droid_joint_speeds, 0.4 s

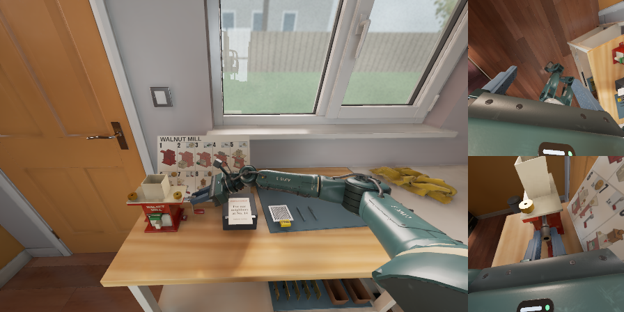R joints 67 45 -80 91 -57 31 -57, 549 -55 103, 29 86 -43, 95 -32 0, 20. L joints 22 131 0 92 132 -111 31, 268 469 427, 0 0 -100, 50 -87 0, 110. Torso joints 342. Base. Head -21 29. Camera 114 -33 497, 82 -32 -48, -36 -93 0

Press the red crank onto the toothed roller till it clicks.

[0.02, -0.05, -0.02, -0.03, -0.02, -0.02, 0.03, 0.91, 0.00, 0.00, 0.00, 0.00, 0.00, 0.00, 0.00, 0.00, 0.000, 0.000, 0.000, 0.000, 0.00, 0.00]
